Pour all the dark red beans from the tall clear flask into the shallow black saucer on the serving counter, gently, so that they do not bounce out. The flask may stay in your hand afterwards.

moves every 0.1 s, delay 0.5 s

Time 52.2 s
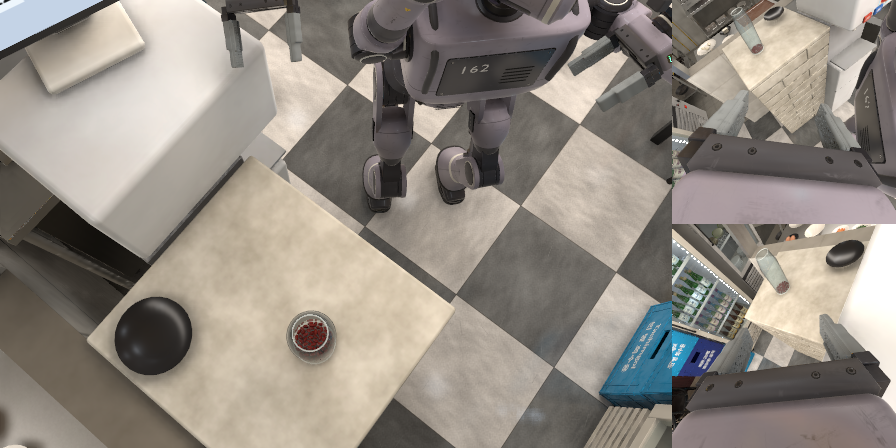C574 R476702377511553416404529506094e540683410 L609710374424551460482543589094e693740387

hold
R500500496
R501500490
R503500478501499500500
R505500466
R507502455501498499500
R508505447500497499500
R508510444500497500500
R508514444499498501500
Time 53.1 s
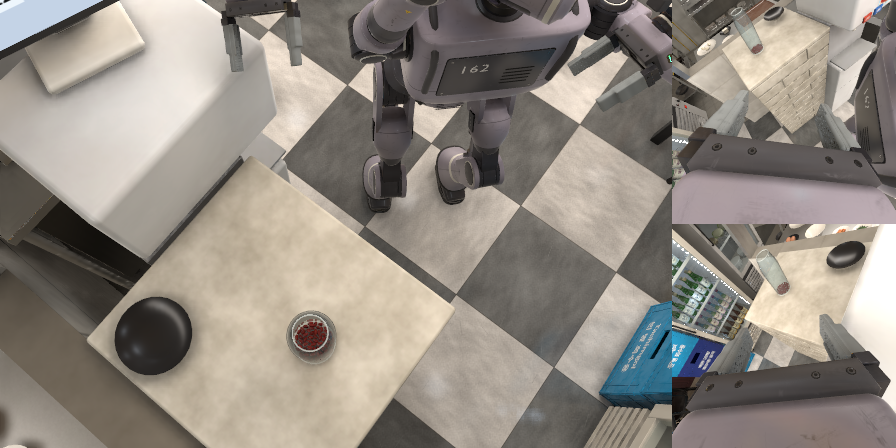C574 R477702372511554417404529506094e540684407 L609710374424551460482543589094e693740387

R509518446497498501500e506513479
R509522448496497502500e505513481
R508526450495497503500
R508531452494498503500
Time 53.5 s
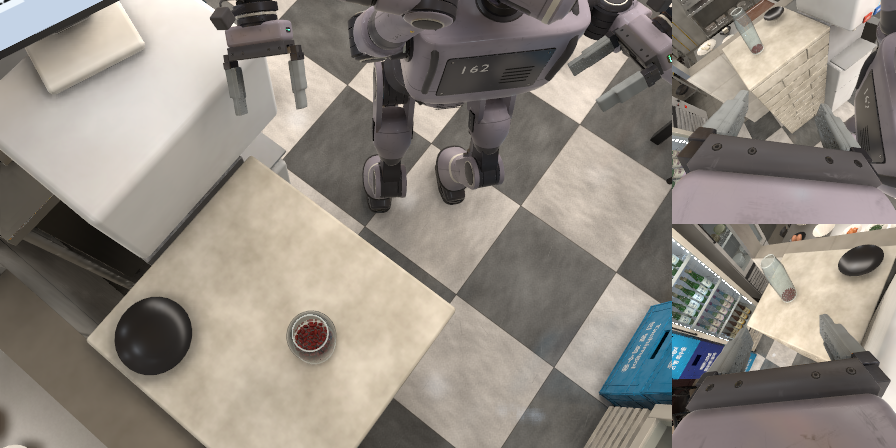C574 R480705350515555418405530502094e542689396 L609710374424551460482543589094e693740387

R508535455492498504500
R508538459490497505500e504513485
R508541462489497506500e501510489
R508543465488498507500e501515484
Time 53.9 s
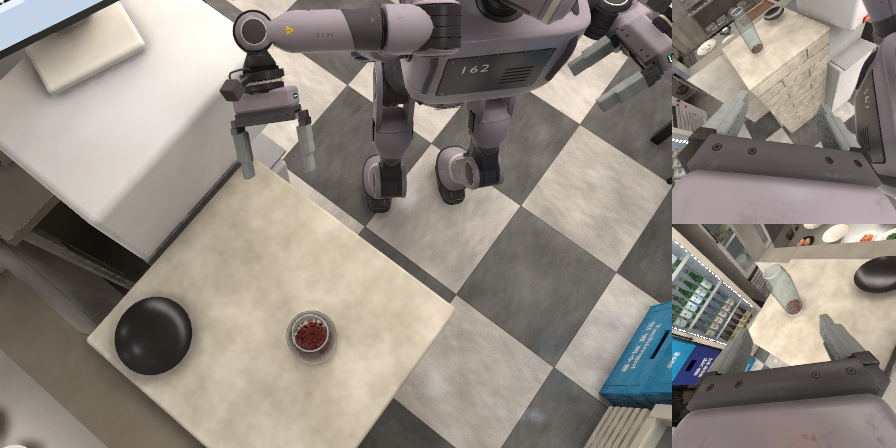C574 R483714327517551416404527497094e544695387 L609710374424551460482543589094e693741387

R508542468487498508500
R507539471486499508500
R505533477488499507500e497519483
R504524484490499506500e492509490
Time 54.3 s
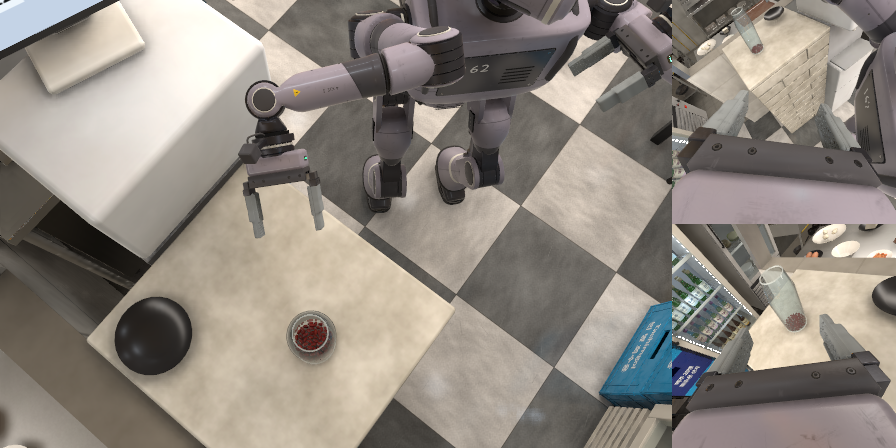C574 R487731308518540410403520489094e545701379 L609710374424551460482543589094e693741387

R503514490493499504500e493504494
R502508494496500502500e496504496
R501505496498500501500
hold
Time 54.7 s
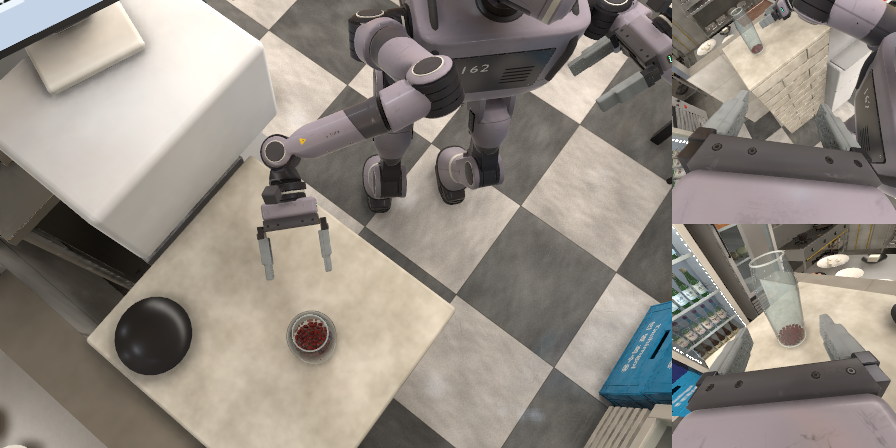C574 R490749295516524404401506485094e545711371 L609710374424551460482543589094e693741387

hold
hold
R501500500
hold
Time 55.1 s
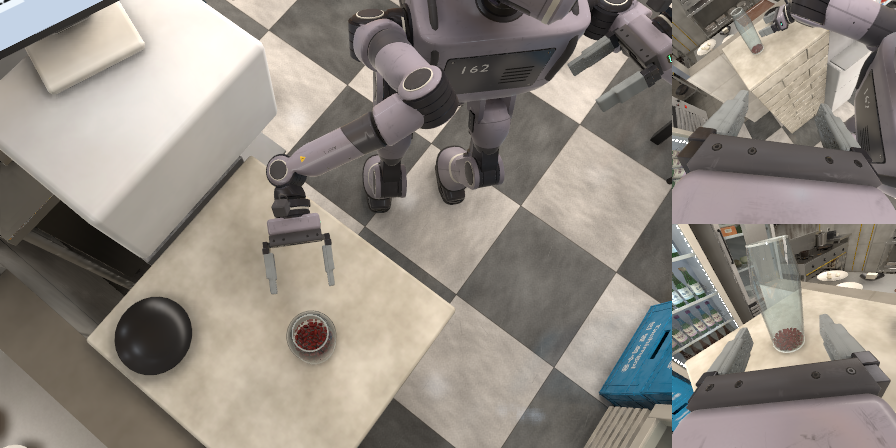C574 R491753292516518403401500484094e543713368 L609710374424551460482543589094e693741387

R500500500
hold
hold
R501501497
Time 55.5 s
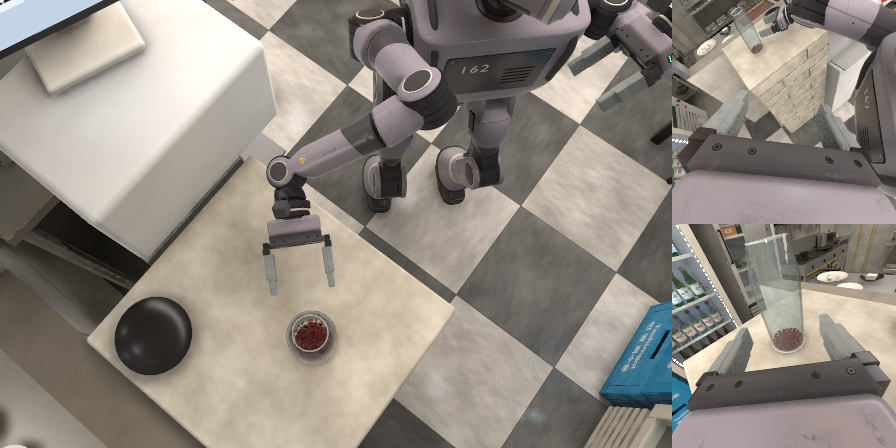C574 R491753292516518403401500484094e543713368 L609710374424551460482543589094e693741387

R503504494499499500500
R505506485
R506507474
R507507467
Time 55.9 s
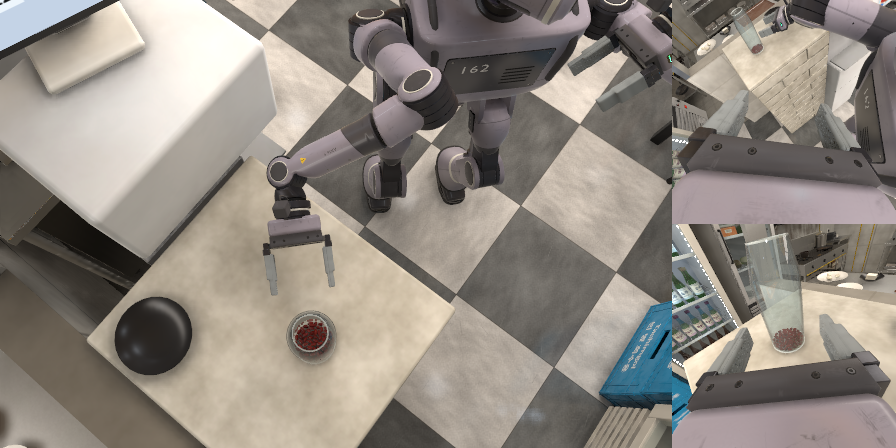C574 R491753292516518403401500484094e543713368 L609710374424551460482543589094e693741387

R506506466500501501500e496510492
R506505468
R505505471
R504504476
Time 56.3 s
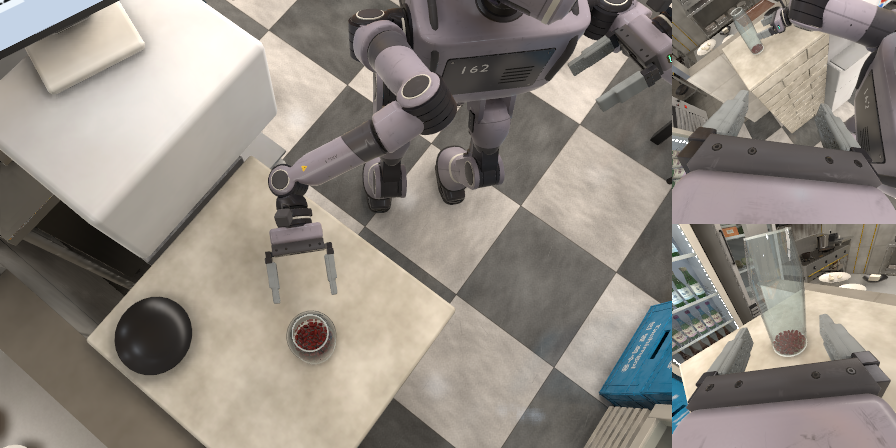C574 R493756285517517403402500483094e543716366 L609710374424551460482543589094e693741387

R503503482500500500460
R502502489500500500460
R501501494500500500460
R500500497
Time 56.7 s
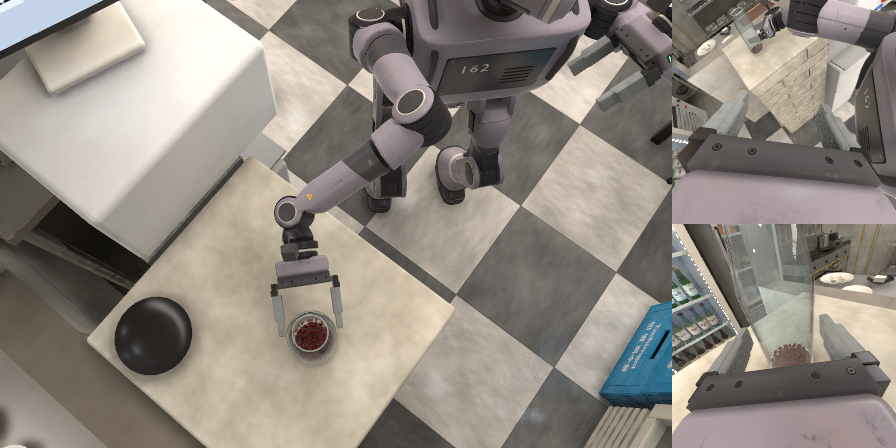C574 R495758271516517403401500483094e541721363 L609710374424551460482543589094e693740387

R500500499500500500460
R500500500500500500490
R500500500500500500490
R500500500500500500490
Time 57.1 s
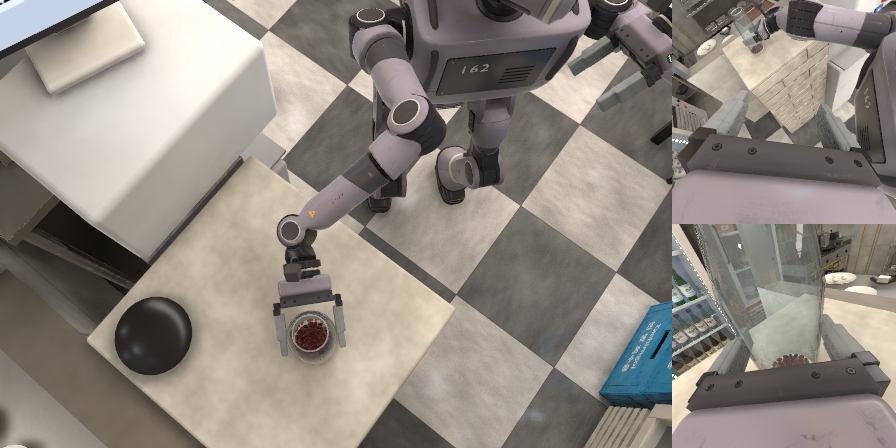C574 R496759265517517403401500483086e540724361 L609710374424551460482543589094e693740387

hold
hold
hold
R499494500
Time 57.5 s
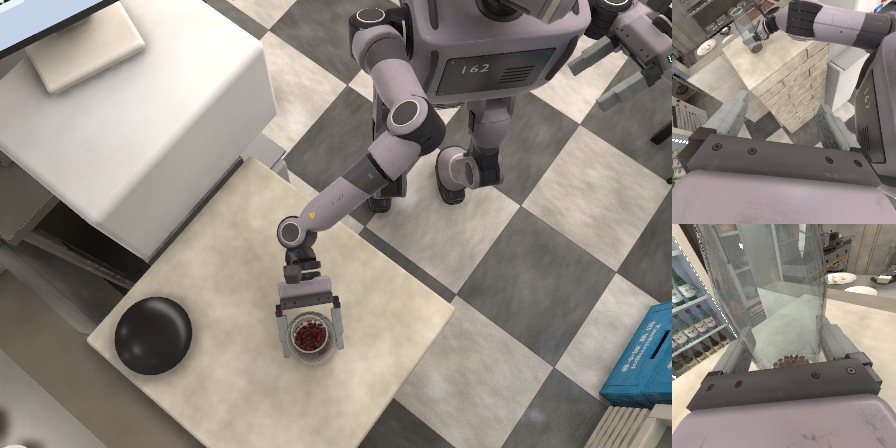C574 R496759265517517403401500483086e540724361 L609710374424551460482543589094e693740387

R496488499500501499500
R490482496500503496500e491490503
R483480494500505493500e487488503
R478482493501508490500
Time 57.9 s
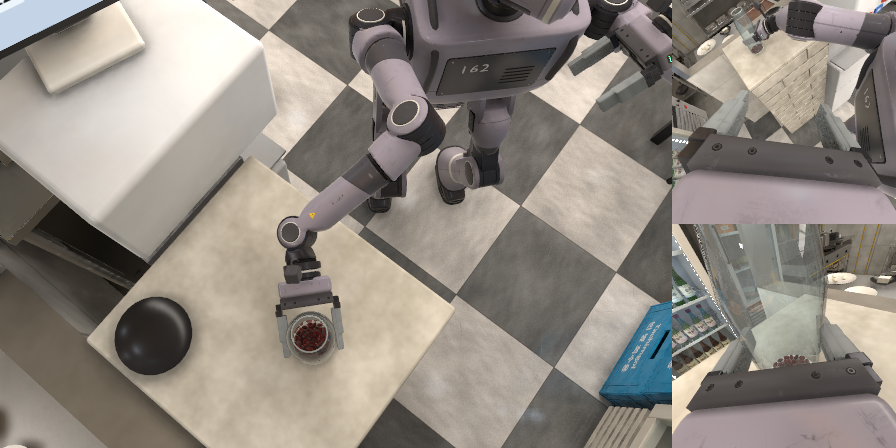C574 R496759265517517403401500483086e540724361 L609710374424551460482543589094e693740387

R475486492501510487500
R474491491500510486500
R473494490500511486500
R473497490500511485500
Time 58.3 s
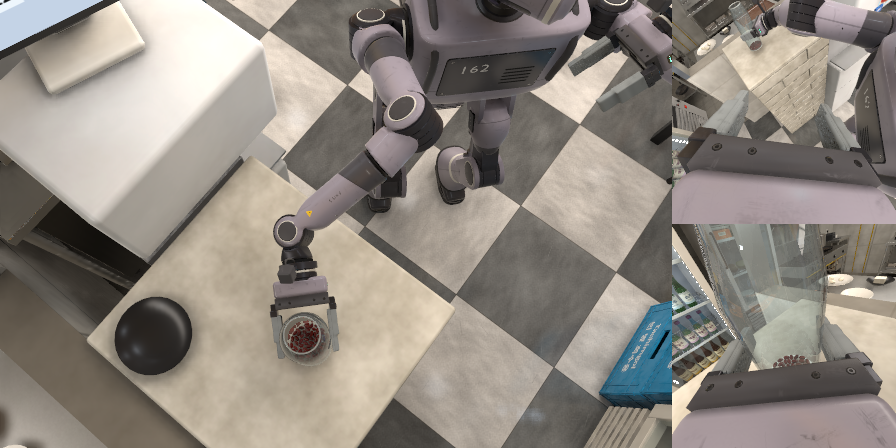C574 R492753263513517402401505487086e536720362 L609710374424551460482543589094e693741387

R474499491499510485500e481500499
R473500492499510486500e481501498
R474500492498511486500e483503498
R475502491498511486500
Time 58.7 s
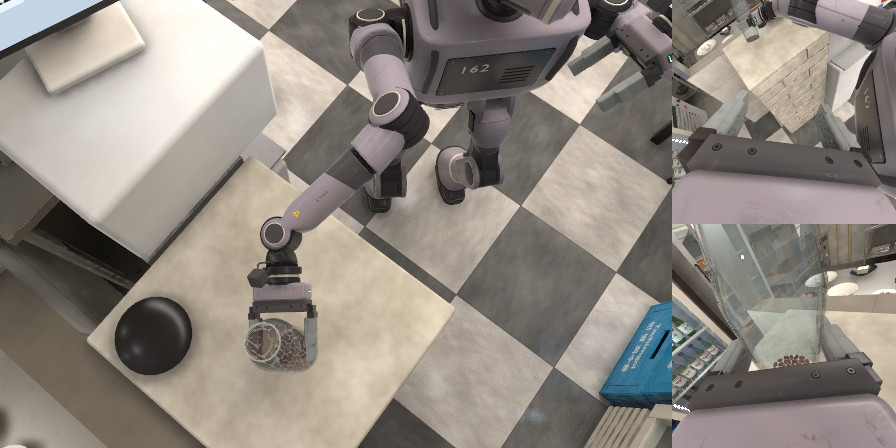C574 R481749259501516401403526503086e530719361 L609710374424551460482543589094e693740387

R476504492497511486500
R476504493497510486500
R477505493496510486500e490514494
R479504493496511486500e494517493
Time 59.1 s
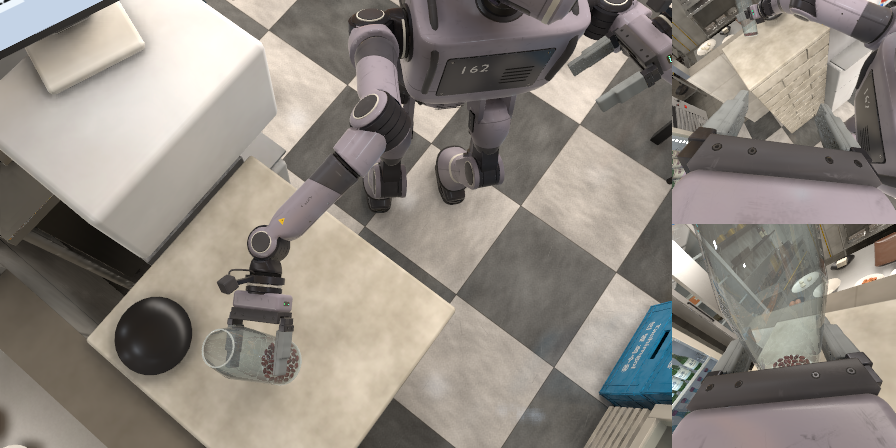C574 R469748255489516402413547517086e522720361 L609710374424551460482543589094e693741387

R481506494496510487500e495517494
R485504496496508490500e497515495
R489503497496506493500e498512496
R495502498498504495500e499507498
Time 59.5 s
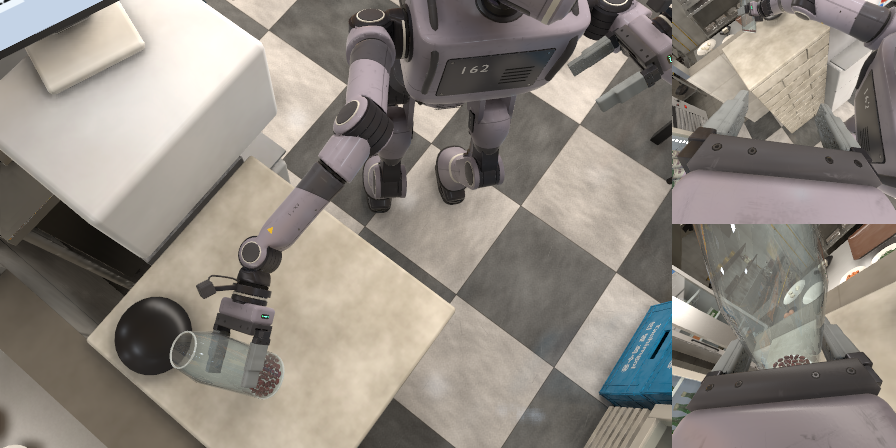C574 R458750252477515404429565527086e515724359 L609710374424551460482543589094e693740387

R497501499499502497500
hold
hold
hold
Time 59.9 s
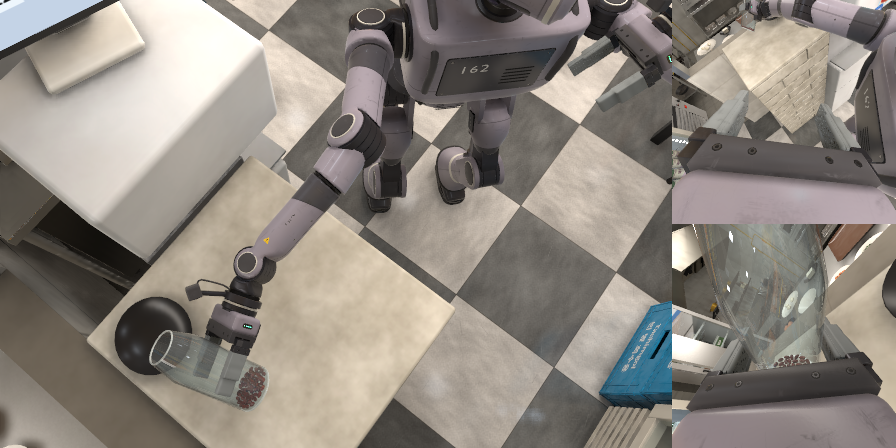C574 R451753249467514407444577531086e513731356 L609710374424551460482543589094e693740387

hold
hold
R500500500499500497500
R500502500498501494500
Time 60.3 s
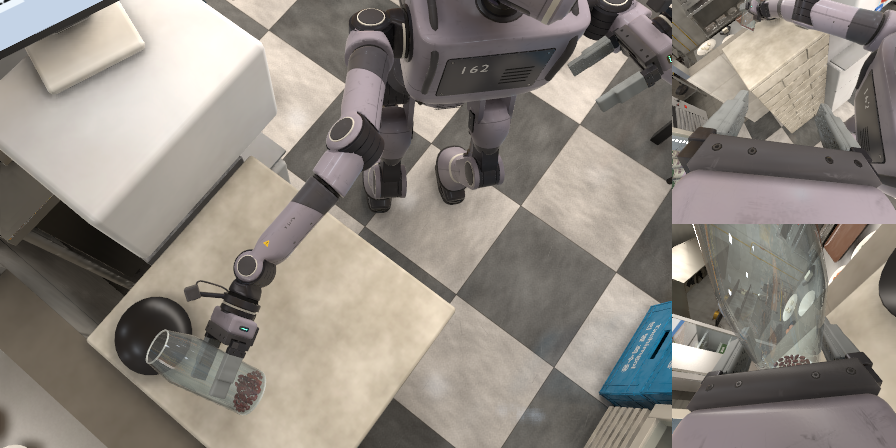C574 R450753249466514407447579531086e513732356 L609710374424551460482543589094e693741387

R499505500497502491500e501505498
R498508500496502488500
R497509499494502486500
R495509500494502484500e495507498
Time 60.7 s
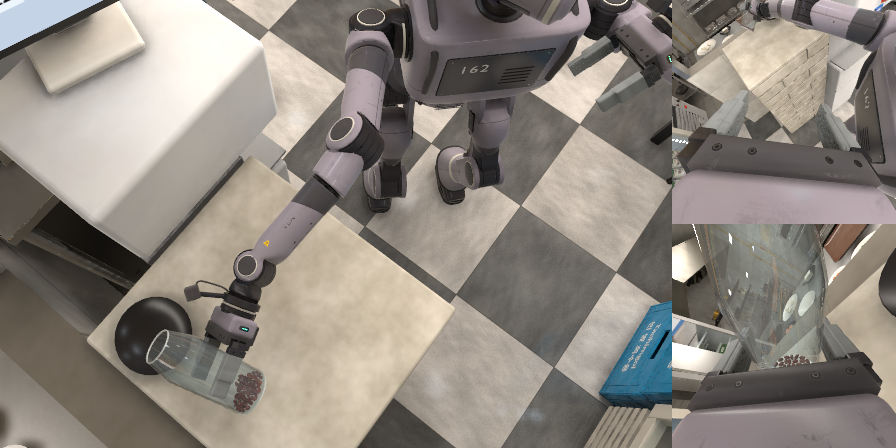C574 R450753249466514407448580531086e513732356 L609710374424551460482543589094e693741387

R495509500494502484500
R496508499494502485500
R496506500495502486500e496505499
R495505501495502487500
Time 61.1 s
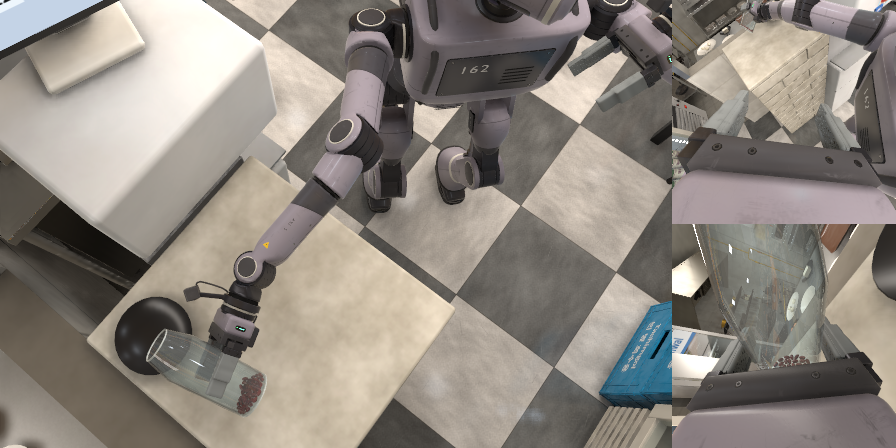C574 R450756249465514407464589527086e512734356 L609710374424551460482543589094e693741387

R495503501496502488500
R495502502496502489500e496502499
R496500502496501490500e497502499
R496501501497501491500
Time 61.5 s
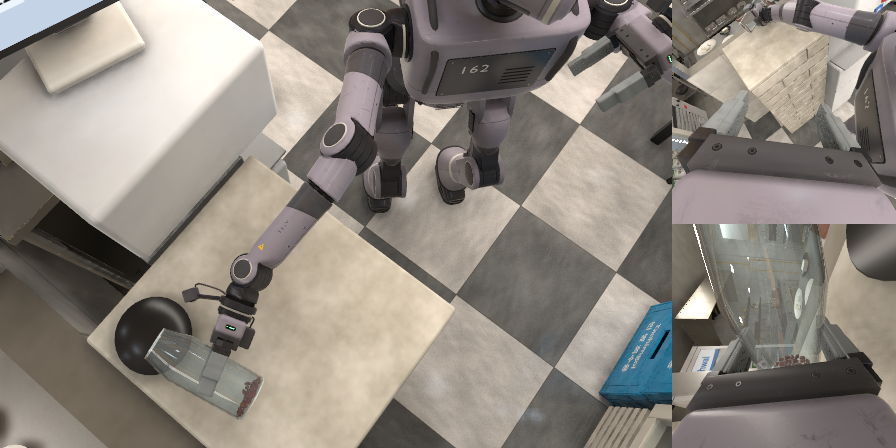C574 R447760249466514407487597519086e510736355 L609710374424551460482543589094e693740387

R496499501497501492500
R496499502497501493500
R497499501497501493500e498501500
R497498501498501493500
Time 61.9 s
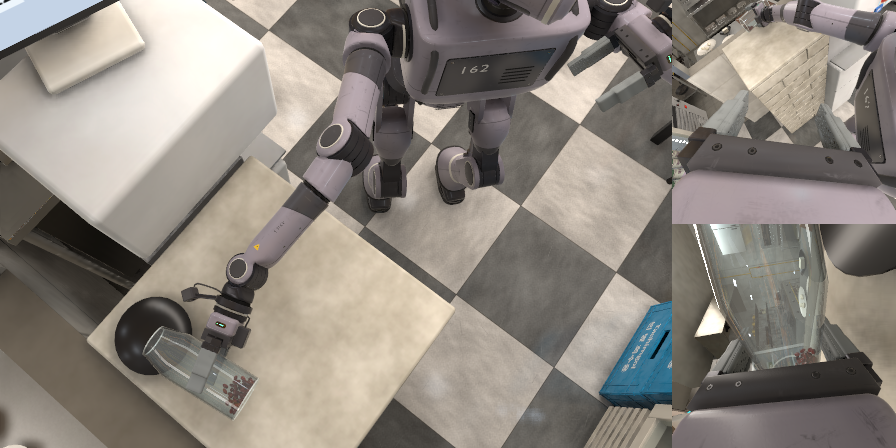C574 R445761249466514407504599513086e508737355 L609710374424551460482543589094e693741387

R497498501498501494500
R497496501498501494500
R497497501498501494500
R497496501497501494500e500501500
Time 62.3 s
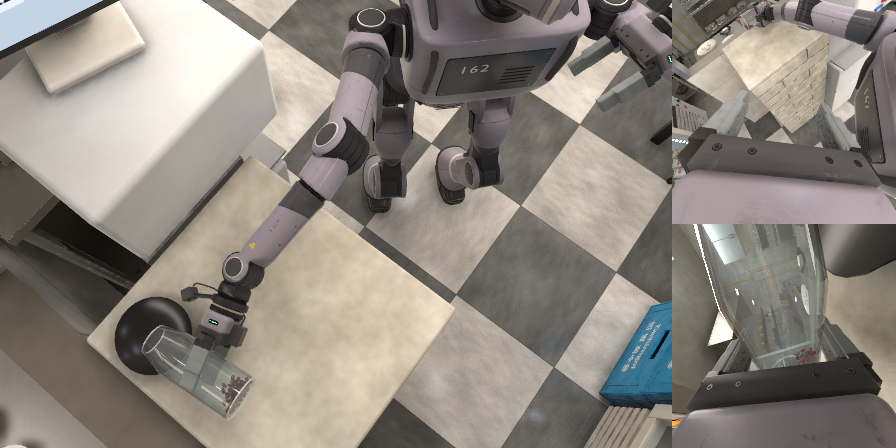C574 R444761250466514407516598508086e506737356 L609710374424551460482543589094e693740387

R497496501497501494500e500502499
R498496500498501495500e499500500
R497496501498501495500e497498501
R497495501498500495500e496497502
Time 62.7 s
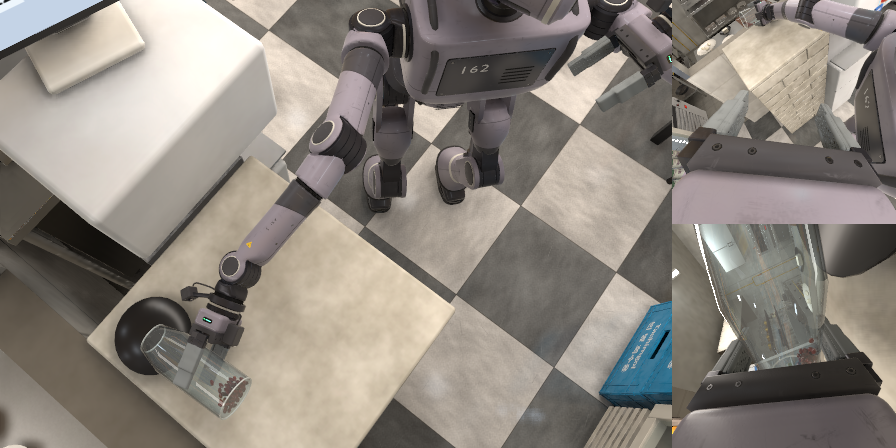C574 R442760250466514407526597505086e505735357 L609710374424551460482543589094e693741387

R497495501498500494500e496498501
R497496501498501494500
R497496501498501495500
R497496501498501495500
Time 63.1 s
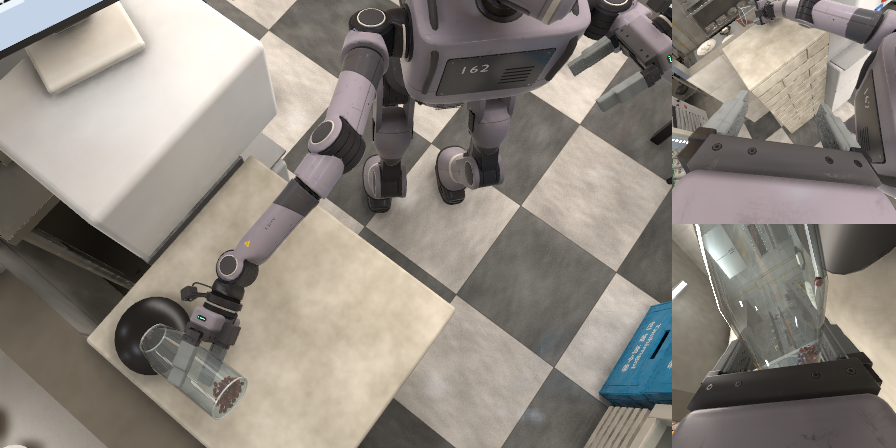C574 R441758250465514407534594501086e504736357 L609710374424551460482543589094e693740387

R497496501498501495500
R497496501498501495500e498500500
R497496501498500495500e498501500
R498496501498500495500e499500500
